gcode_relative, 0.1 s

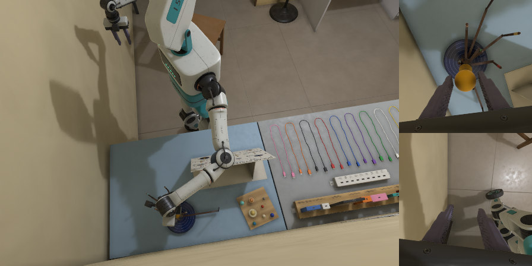R 240 -460 301, 0 0 -100, -87 49 0, 52. L 482 561 202, 0 0 -100, -58 -81 0, 54. Base. Camera 393 752 1395, -18 -37 -91, -85 53 -5

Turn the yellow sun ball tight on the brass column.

T2 G91 G1 X0.0 Y0.0 Z0.0 A0.0 B0.0 C0.0 S51.8
